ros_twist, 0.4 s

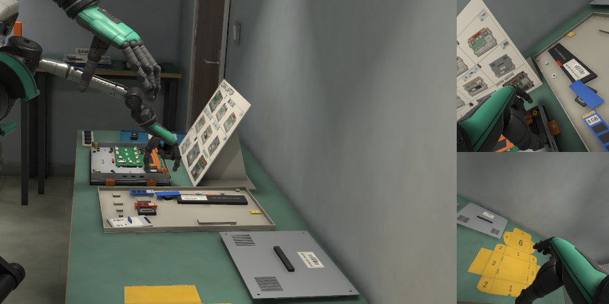R 437 -196 443, 0 0 -100, 100 0 0, 96, tips 15 -12 123, 21 106 124, 4 106 125, -13 107 122, -28 104 102. L 395 608 59, -8 -5 -100, -93 -36 9, 47, tips 15 -4 123, 15 -89 125, 6 -44 74, -10 -40 66, -21 -39 60. Base. Camera 681 -1266 658, -5 96 -27, 99 7 8

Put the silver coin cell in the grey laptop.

right_twist: {linear: {x: 0.000, y: 0.000, z: 0.000}, angular: {x: 0.00, y: 0.00, z: 0.00}}
right_gripper: {position: 0.096}
right_thumb: {thumb_x: 0.000, thumb_y: 0.000, thumb_z: 0.000}
right_index: {index_x: 0.000, index_y: 0.000, index_z: 0.000}
right_middle: {middle_x: 0.000, middle_y: 0.000, middle_z: 0.000}
right_ring: {ring_x: 0.000, ring_y: 0.000, ring_z: 0.000}
right_little: {little_x: 0.000, little_y: 0.000, little_z: 0.000}
left_twist: {linear: {x: 0.154, y: -0.141, z: -0.014}, angular: {x: -0.02, y: 0.18, z: 0.11}}
left_gripper: {position: 0.047}
left_thumb: {thumb_x: 0.000, thumb_y: 0.000, thumb_z: 0.000}
left_index: {index_x: 0.000, index_y: 0.000, index_z: 0.000}
left_middle: {middle_x: 0.000, middle_y: 0.000, middle_z: 0.000}
left_ring: {ring_x: 0.000, ring_y: 0.000, ring_z: 0.000}
left_little: {little_x: 0.000, little_y: 0.000, little_z: 0.000}
cmd_vel: {linear: {x: 0.000, y: 0.000}, angular: {z: 0.000}}
